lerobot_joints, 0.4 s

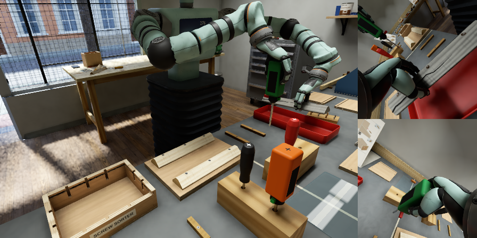R joints 70 35 -49 102 80 -117 118, 537 -49 1077, 3 12 -99, 99 -17 1, 37, tips 8 16 104, 19 63 105, 4 67 105. L joints 69 56 -80 75 142 -63 -58, 516 204 910, 0 0 -100, 0 100 0, 42, tips 13 -11 104, 18 -65 105, 3 -66 105. Torso joints 309. Base. Camera 884 -648 1251, -75 50 -43, 58 82 -5
{"right_j1.pos": 70.4, "right_j2.pos": 34.9, "right_j3.pos": -49.1, "right_j4.pos": 102.2, "right_j5.pos": 80.1, "right_j6.pos": -117.5, "right_j7.pos": 117.8, "right_grip.pos": 46, "right_thumb_x.pos": 8.0, "right_thumb_y.pos": 15.6, "right_thumb_z.pos": 103.8, "right_index_x.pos": 18.6, "right_index_y.pos": 63.2, "right_index_z.pos": 105.4, "right_middle_x.pos": 3.7, "right_middle_y.pos": 66.9, "right_middle_z.pos": 105.3, "left_j1.pos": 68.9, "left_j2.pos": 55.9, "left_j3.pos": -79.8, "left_j4.pos": 75.2, "left_j5.pos": 142.5, "left_j6.pos": -63.1, "left_j7.pos": -57.9, "left_grip.pos": 52, "left_thumb_x.pos": 12.9, "left_thumb_y.pos": -10.9, "left_thumb_z.pos": 104.5, "left_index_x.pos": 18.3, "left_index_y.pos": -65.4, "left_index_z.pos": 105.2, "left_middle_x.pos": 3.2, "left_middle_y.pos": -65.7, "left_middle_z.pos": 105.2, "t1.pos": 308.8, "forward.pos": 0.0, "left.pos": 0.0, "turn_left.pos": 0.0}

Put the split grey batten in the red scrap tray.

{"right_j1.pos": 70.1, "right_j2.pos": 35.6, "right_j3.pos": -48.8, "right_j4.pos": 102.8, "right_j5.pos": 80.3, "right_j6.pos": -117.4, "right_j7.pos": 117.7, "right_grip.pos": 27, "right_thumb_x.pos": 9.9, "right_thumb_y.pos": 40.3, "right_thumb_z.pos": 97.4, "right_index_x.pos": 18.0, "right_index_y.pos": 46.4, "right_index_z.pos": 101.4, "right_middle_x.pos": 3.4, "right_middle_y.pos": 57.8, "right_middle_z.pos": 103.2, "left_j1.pos": 69.3, "left_j2.pos": 55.8, "left_j3.pos": -80.1, "left_j4.pos": 75.8, "left_j5.pos": 142.0, "left_j6.pos": -62.8, "left_j7.pos": -57.3, "left_grip.pos": 33, "left_thumb_x.pos": 15.1, "left_thumb_y.pos": -40.6, "left_thumb_z.pos": 96.6, "left_index_x.pos": 17.5, "left_index_y.pos": -45.9, "left_index_z.pos": 100.4, "left_middle_x.pos": 3.4, "left_middle_y.pos": -54.2, "left_middle_z.pos": 102.3, "t1.pos": 308.9, "forward.pos": 5.6, "left.pos": 26.4, "turn_left.pos": -0.1}
